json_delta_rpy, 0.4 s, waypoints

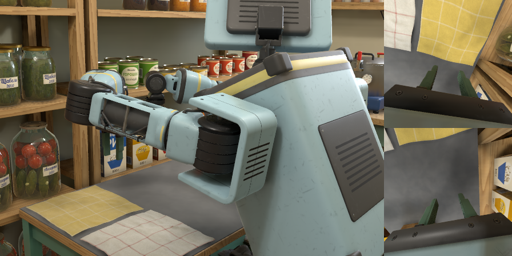R 598 -92 146, 0 0 -100, 100 2 0, 49. L 594 89 147, 0 0 -100, 100 1 0, 49. Base. Camera -454 923 575, 64 -73 -25, -75 -66 3

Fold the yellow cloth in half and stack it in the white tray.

{"right": {"position": {"x": -0.4, "y": 0.4, "z": 0.4}}, "left": {"position": {"x": -0.4, "y": 0.5, "z": 0.2}}, "base": {"forward": -0.5, "left": 60.5, "turn_left": 0.1}}
